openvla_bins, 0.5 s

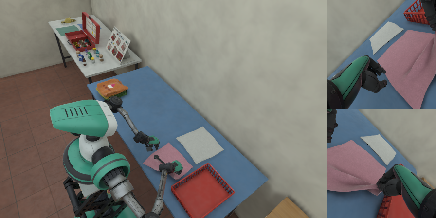R 70 422 1438, -4 69 72, 72 -49 50, 0, tips 15 45 123, 22 50 126, 4 51 126, -13 47 122, -28 49 109. L -68 294 1557, -3 69 72, -87 33 -36, 20, tips 14 -28 124, 23 -62 128, 2 -65 127, -12 -64 122, -28 -67 110. Base. Camera 1395, 7 -71 -70

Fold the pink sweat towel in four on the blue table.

128 128 128 128 128 128 0 128 128 128 128 128 128 128 128 128 128 128 128 128 128 128 111 153 118 130 109 108 113 129 129 128 126 126 126 130 127 127 128 128 127 129 124 128 128 128 128
